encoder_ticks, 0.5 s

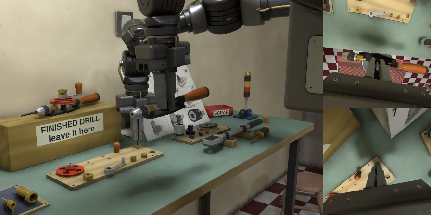R joints 90 -9 -119 43 -69 20 -7, 646 -43 753, 0 0 -100, -45 -89 0, 3. L joints 116 17 -110 127 -62 12 14, 419 98 901, -1 -7 -100, -9 -99 7, 13. Torso joints 633. Camera -28 627 1033, 64 -74 -20, -76 -65 0
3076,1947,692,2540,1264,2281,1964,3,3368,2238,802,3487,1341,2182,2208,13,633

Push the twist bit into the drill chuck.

3123,2066,805,2746,1261,2222,2026,0,3377,2233,791,3485,1356,2184,1702,6,634
